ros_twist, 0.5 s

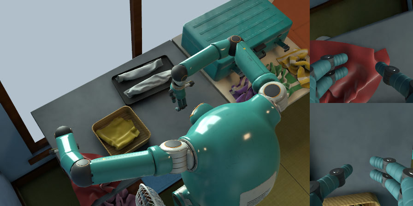R 340 0 914, -4 0 -100, -100 1 4, 26, tips 0 -22 145, 12 21 146, -12 21 147. L 374 537 828, -5 1 -100, 94 -33 -5, 41, tips 0 30 144, 12 -29 145, -12 -28 145. Base. Camera -393 620 2466, 43 -29 -85, -53 -85 2

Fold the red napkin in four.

right_twist: {linear: {x: 0.000, y: 0.000, z: 0.000}, angular: {x: 0.00, y: 0.00, z: 0.00}}
right_gripper: {position: 0.026}
right_thumb: {thumb_x: 0.000, thumb_y: 0.000, thumb_z: 0.000}
right_index: {index_x: 0.000, index_y: 0.000, index_z: 0.000}
right_middle: {middle_x: 0.000, middle_y: 0.000, middle_z: 0.000}
left_twist: {linear: {x: 0.004, y: 0.004, z: -0.002}, angular: {x: -0.01, y: -0.06, z: -0.06}}
left_gripper: {position: 0.054}
left_thumb: {thumb_x: 0.000, thumb_y: 0.014, thumb_z: 0.003}
left_index: {index_x: 0.000, index_y: -0.012, index_z: 0.002}
left_middle: {middle_x: 0.000, middle_y: -0.012, middle_z: 0.002}
cmd_vel: {linear: {x: 0.000, y: 0.000}, angular: {z: 0.000}}
